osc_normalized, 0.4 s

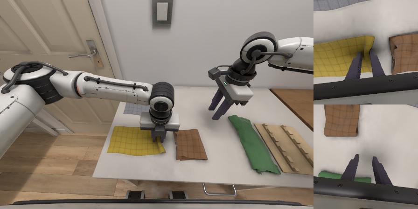R 424 -245 902, 0 0 -100, 100 -3 0, 40. L 345 -5 813, 0 3 -100, -3 -100 -3, 24. Base. Head 0 48. Camera 148 0 1260, 67 0 -74, 0 -100 0

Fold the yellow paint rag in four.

[0.000, 0.000, 0.000, 0.000, 0.000, 0.000, 0.37, 0.001, 0.001, 0.001, 0.000, 0.000, 0.000, 0.85, 0.000, 0.000, 0.000, 0.000, 0.000]
